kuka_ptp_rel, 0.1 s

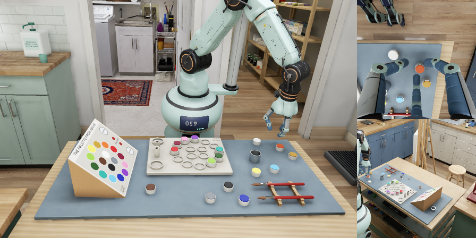R joints -39 27 106 1 47 -22, 329 302 89, -15 0 -99, 50 86 -7, 39, tips 0 -28 146, 24 14 147, -24 14 147. Torso joints 285. Base. Camera 1213 -171 591, -89 7 -45, 6 100 3

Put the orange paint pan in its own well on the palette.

PTP_REL {A1 -0.04, A2 -0.17, A3 -0.44, A4 -0.58, A5 -0.02, A6 0.43}
GRIP(43.0)
SET_thumb({thumb_x 0.0, thumb_y -1.0, thumb_z 0.0})
SET_index({index_x 1.1, index_y 0.5, index_z 0.0})
SET_middle({middle_x -1.0, middle_y 0.4, middle_z 0.0})
